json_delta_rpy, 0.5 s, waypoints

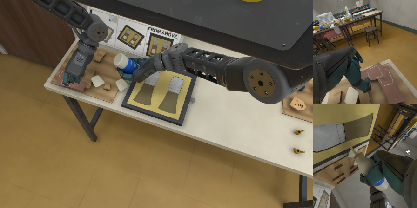R 184 218 104, 26 94 -21, -88 14 -46, 12, tips 16 32 123, 20 57 123, 4 60 123, -12 63 121. L 85 396 62, -2 33 -94, 100 4 0, 36, tips 15 -11 112, 15 -82 113, 6 -43 74, -10 -40 66. Base. Camera -280 -44 793, 45 12 -88, 35 -93 5

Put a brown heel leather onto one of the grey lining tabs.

{"right": {"position": {"x": -0.3, "y": -0.9, "z": -6.1}, "grip": 0.00, "thumb": {"thumb_x": 0.0, "thumb_y": 10.0, "thumb_z": -3.0}, "index": {"index_x": 0.0, "index_y": -6.0, "index_z": -2.0}, "middle": {"middle_x": 0.0, "middle_y": -0.1, "middle_z": -0.1}, "ring": {"ring_x": -0.6, "ring_y": -1.6, "ring_z": -0.5}}, "left": {"position": {"x": -3.3, "y": 8.3, "z": -21.1}, "rotation": {"roll": 0.7, "pitch": 0.0, "yaw": -2.0}, "thumb": {"thumb_x": -0.1, "thumb_y": 0.1, "thumb_z": 0.0}, "middle": {"middle_x": 0.0, "middle_y": 0.0, "middle_z": 0.1}, "ring": {"ring_x": 0.0, "ring_y": 0.0, "ring_z": -0.2}}}
